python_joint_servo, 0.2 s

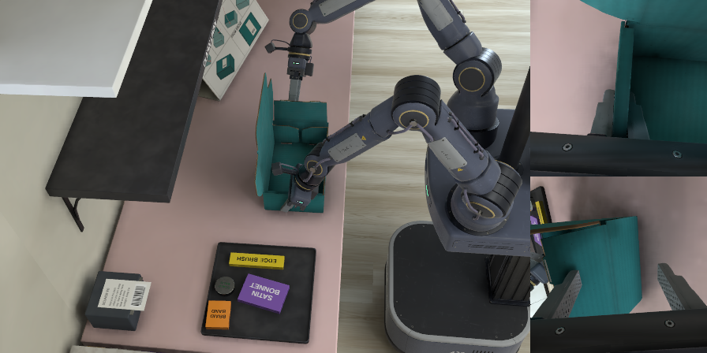R joints 22 41 24 79 10 58 -8, 565 -142 117, 8 70 -71, 0 -72 -70, 84. L joints -26 42 -25 103 -24 15 28, 560 161 25, 44 1 -90, 1 -100 0, 9. Torso joints 484. Base. Camera 390 1137 1412, 13 -61 -78, -99 -12 -7
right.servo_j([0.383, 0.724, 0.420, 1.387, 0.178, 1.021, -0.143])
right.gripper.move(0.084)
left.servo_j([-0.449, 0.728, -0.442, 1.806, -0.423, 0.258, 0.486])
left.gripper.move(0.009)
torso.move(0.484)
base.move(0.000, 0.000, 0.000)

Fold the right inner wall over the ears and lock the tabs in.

right.servo_j([0.321, 0.754, 0.424, 1.419, 0.185, 0.937, -0.105])
right.gripper.move(0.085)
left.servo_j([-0.466, 0.743, -0.475, 1.824, -0.438, 0.205, 0.496])
left.gripper.move(0.004)
